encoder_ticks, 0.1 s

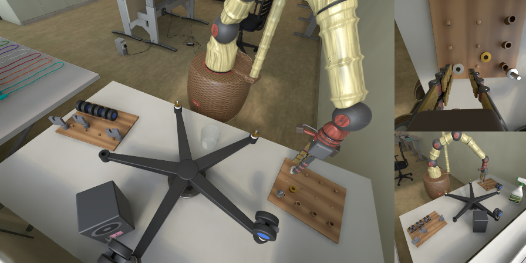R joints -71 28 30 76 -1 46 -29, 248 614 77, 1 0 -100, 99 17 0, 37. Torso joints 184. Base. Camera 790 539 679, -48 -41 -78, -70 71 6
1245,2372,2385,2910,2042,2570,1720,37,184,0,0,2048

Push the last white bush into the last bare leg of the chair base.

1244,2376,2390,2911,2047,2559,1722,37,184,0,0,2048
